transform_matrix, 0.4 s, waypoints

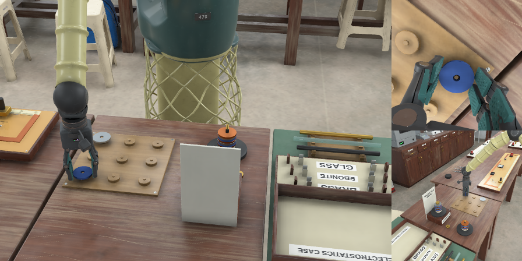R 803 -468 36, 0 0 -100, 0 -100 0, 53. Base. Camera 1991 -374 935, -82 16 -56, 19 98 0
matrix: 1.000 0.001 0.002 0.803 0.001 -1.000 0.000 -0.468 0.002 0.000 -1.000 0.036; gripper: 0.053
base: 0.000 0.000 0.000

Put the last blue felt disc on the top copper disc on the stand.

matrix: 1.000 0.001 0.002 0.801 0.001 -1.000 -0.001 -0.456 0.002 0.001 -1.000 0.096; gripper: 0.043
